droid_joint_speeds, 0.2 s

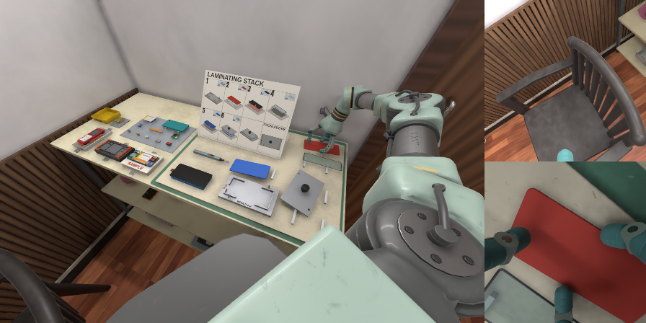R joints 88 74 -116 47 -80 77 -96, 422 -686 29, 16 14 -98, -76 -62 -21, 68, tips 0 -41 146, 38 20 146, -38 20 146. L joints 119 2 82 142 56 138 101, 353 488 335, 79 20 -58, 35 -92 16, 142, tips 0 82 147, 71 -41 147, -71 -41 147. Torso joints 384. Base. Head -33 47. Camera 91 -46 578, 57 -38 -73, -55 -83 0

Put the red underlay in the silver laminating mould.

[0.00, 0.00, 0.00, -0.01, 0.00, 0.01, -0.01, 0.52, 0.000, 0.000, 0.000, -0.009, 0.010, 0.004, 0.007, 0.008, 0.003, 0.00, -0.01, 0.00, 0.01, 0.00, 0.00, 0.00, 0.00, 0.000, 0.000, 0.000, 0.000, 0.000, 0.000, 0.000, 0.000, 0.000, 0.000, 0.000, 0.000, 0.00, 0.00, 0.00]
